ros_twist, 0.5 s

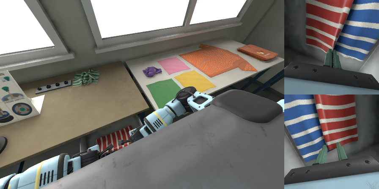R 320 -57 705, 28 6 -96, 96 -2 28, 30. L 326 165 706, 28 7 -96, -96 3 -28, 2. Base. Head -25 50. Camera 140 -32 1386, 58 -27 -77, -42 -91 0

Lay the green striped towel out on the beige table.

right_twist: {linear: {x: -0.020, y: 0.000, z: 0.011}, angular: {x: 0.00, y: 0.00, z: 0.00}}
right_gripper: {position: 0.030}
left_twist: {linear: {x: -0.022, y: 0.000, z: 0.010}, angular: {x: 0.00, y: 0.00, z: 0.00}}
left_gripper: {position: 0.032}
cmd_vel: {linear: {x: 0.000, y: 0.000}, angular: {z: 0.000}}
head: {pan: 0.00, tilt: 0.00}
